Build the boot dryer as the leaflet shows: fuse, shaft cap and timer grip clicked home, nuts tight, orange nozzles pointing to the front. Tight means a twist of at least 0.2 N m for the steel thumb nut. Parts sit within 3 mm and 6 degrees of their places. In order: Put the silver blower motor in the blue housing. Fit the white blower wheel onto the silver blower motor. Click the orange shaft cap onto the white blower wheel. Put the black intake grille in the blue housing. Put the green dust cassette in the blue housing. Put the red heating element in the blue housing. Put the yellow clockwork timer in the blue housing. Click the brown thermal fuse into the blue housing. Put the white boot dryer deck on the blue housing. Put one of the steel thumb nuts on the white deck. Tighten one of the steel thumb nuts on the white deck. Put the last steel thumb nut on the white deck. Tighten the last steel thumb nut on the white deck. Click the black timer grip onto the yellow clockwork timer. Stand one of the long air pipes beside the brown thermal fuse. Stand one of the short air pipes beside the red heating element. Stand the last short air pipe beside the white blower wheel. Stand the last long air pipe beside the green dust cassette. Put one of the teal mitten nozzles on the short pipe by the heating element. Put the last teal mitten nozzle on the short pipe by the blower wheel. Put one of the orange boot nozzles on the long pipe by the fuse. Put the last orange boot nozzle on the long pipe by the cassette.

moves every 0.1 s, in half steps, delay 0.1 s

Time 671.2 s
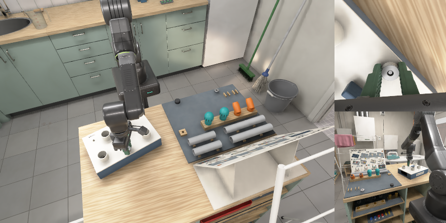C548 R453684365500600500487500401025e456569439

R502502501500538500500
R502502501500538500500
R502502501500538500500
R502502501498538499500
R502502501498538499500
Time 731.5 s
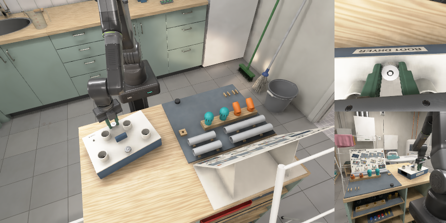C548 R432685399500600500584500554026e445557459

R502500499498602499500
R501500498498600499500
R501500498498576499500
R501500498498550499500
R501500498498538499500
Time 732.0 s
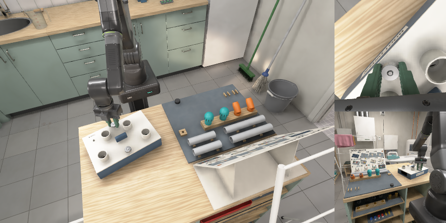C548 R432685399500600500597500475026e445557459

R501500498498536499500
R501500498498534499500
R501500498498538499500
R501500498498564499500
R501500498498586499500
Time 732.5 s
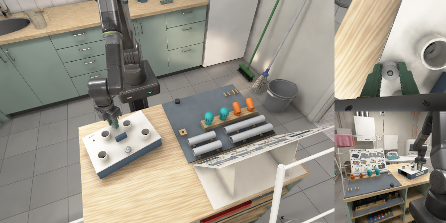C548 R432685399500600500582500443026e446557459

R500500500498574499500
R500500500498550499500
R499500502500500500500
hold
hold
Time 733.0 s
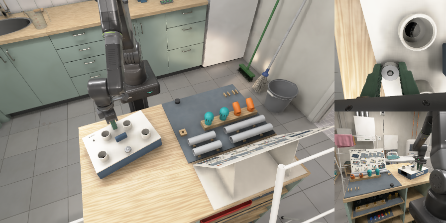C548 R432685399500600501548501412026e445557459

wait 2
R501498502500504500500
R499498502500530500500
R500498500500560500500
R500498500500576500500
R499498502500580500500
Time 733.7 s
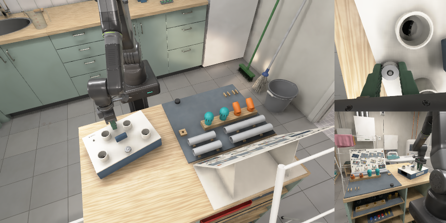C548 R432685399500600501532501405026e445557458

R501498502498578499500
R501498502499572502510
R499498502500546500500
R499498502500518500500
hold
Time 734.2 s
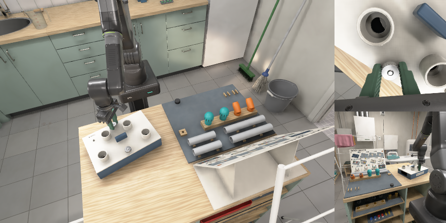C548 R432685399500600501471501404036e445557459

hold
hold
R501476502
R505452505
R526440519500496500500
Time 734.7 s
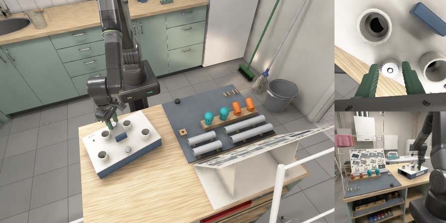C548 R432681399500600501469500405037e445556460

R553442536500490500507
R576464551500486500500
R588490558500484500500
R594510561500484500500
R594518561501484498500
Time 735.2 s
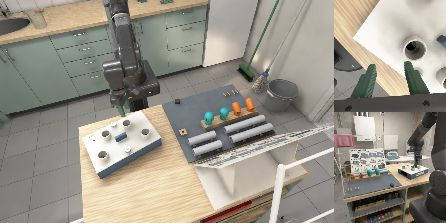C548 R449672410499600500479500402044e449550476

R592522561501484498500
R592524561501484498500
R592526561501482498500
R592526561501482498500
R592526561501484498500
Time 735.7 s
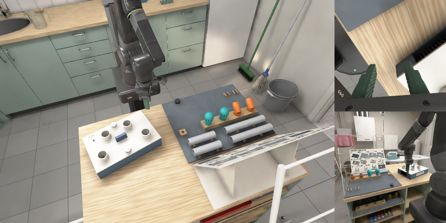C548 R474679426499600500495500400044e456549483

R592526561501484498500
R592528561501484498500
R590530560501484498500
R583536555501486498500
R572540548501488498500
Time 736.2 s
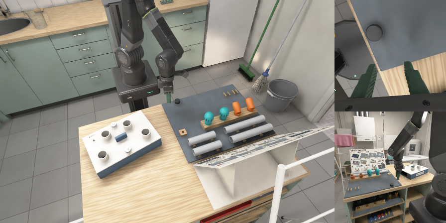C548 R498686442499600500510500400044e467551486

R551538534501490498500
R528534520501494498500
R511520507
hold
R500500500
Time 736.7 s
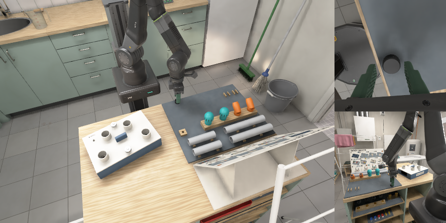C548 R508694449500600500516500401044e479554484

hold
hold
hold
R496500499
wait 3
R498500499
R498506499
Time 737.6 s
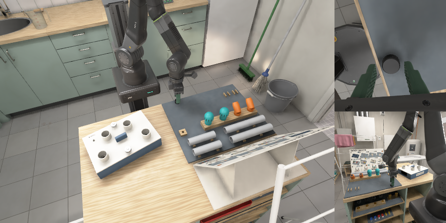C548 R507694449500600500515500401044e479555484

R498510499
R500512500
R498510499
R498510499
R498510499
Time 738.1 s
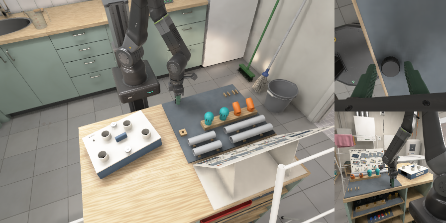C548 R507697448500600500515500401044e482556482

R499510502
R499508502
hold
R498500499
R498498499500500500471
